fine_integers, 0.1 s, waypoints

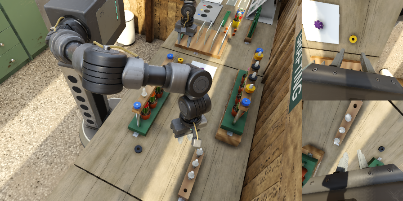R 580 -407 162, -1 1 -100, -82 -58 0, 28. L 459 218 121, 0 0 -100, -97 25 0, 48. Camera 569 -797 847, -18 60 -78, 96 29 0
57974,-40657,16158,-27887,14431,217,2792,45912,21771,12135,19245,-24810,-63,4773

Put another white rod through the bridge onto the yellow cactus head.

61809,-43375,13836,-27916,14437,4,2792,45932,21733,12140,19239,-24803,-60,4773
